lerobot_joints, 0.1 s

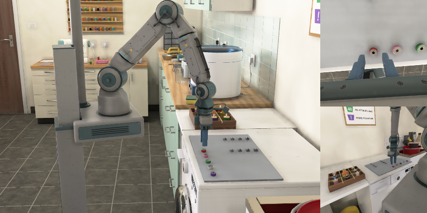R joints 27 37 -12 121 19 24 -40, 398 -261 56, 0 0 -100, -25 -97 0, 35. Torso joints 605. Base. Camera -199 -1643 624, 27 93 -27, 96 -28 0
{"j1.pos": 27.3, "j2.pos": 37.2, "j3.pos": -12.4, "j4.pos": 120.7, "j5.pos": 18.8, "j6.pos": 23.8, "j7.pos": -40.3, "grip.pos": 32, "t1.pos": 604.6, "forward.pos": 0.0, "left.pos": 0.0, "turn_left.pos": 0.0}

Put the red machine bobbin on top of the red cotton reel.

{"j1.pos": 27.4, "j2.pos": 37.4, "j3.pos": -12.3, "j4.pos": 120.8, "j5.pos": 18.8, "j6.pos": 23.4, "j7.pos": -40.4, "grip.pos": 32, "t1.pos": 604.6, "forward.pos": 0.0, "left.pos": 0.0, "turn_left.pos": 0.0}
